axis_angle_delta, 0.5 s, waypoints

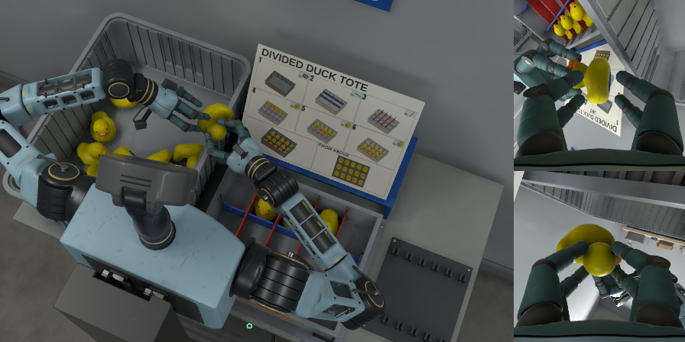R 397 54 283, 42 88 -21, -89 37 -26, 26, tips 19 -21 131, 19 22 131, -19 22 131, -19 -21 131. L 411 117 299, 26 -67 -70, 61 67 -41, 39, tips 19 28 130, 19 -27 131, -19 -28 131, -19 30 131. Base. Camera -240 -343 1699, 37 18 -91, 40 -92 -1

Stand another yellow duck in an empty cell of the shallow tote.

right position: -0.2 -9.2 -2.7; rotation: -0.90 0.40 0.17 16.7; gripper: 1.1; thumb: -0.1 1.2 -0.4; index: 0.0 -1.8 -0.6; middle: 0.0 -1.8 -0.7; ring: 0.0 1.9 -0.7
left position: -2.9 6.1 0.7; rotation: 0.01 0.72 0.70 49.0; gripper: 4.4; thumb: 0.0 0.3 0.0; index: 0.0 -0.2 0.0; middle: 0.0 -0.2 0.0; ring: 0.0 0.1 0.0
base: 0.0 0.0 0.0
